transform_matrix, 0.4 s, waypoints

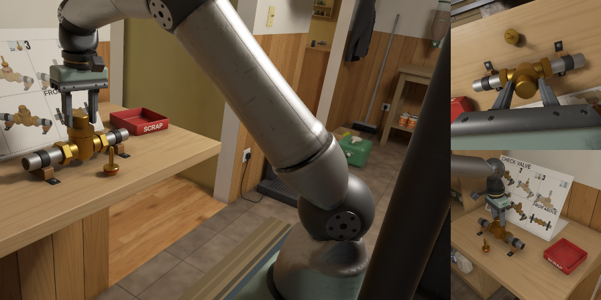R 627 20 989, 0 0 -100, 18 98 0, 46. Camera -68 549 1297, 47 -80 -38, -83 -54 12
matrix: -0.984 0.177 0.001 0.627 0.177 0.984 0.002 0.020 0.000 0.002 -1.000 0.989; gripper: 0.046

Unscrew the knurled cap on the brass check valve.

matrix: -0.984 0.179 0.001 0.627 0.179 0.984 0.002 0.020 -0.001 0.002 -1.000 0.989; gripper: 0.006
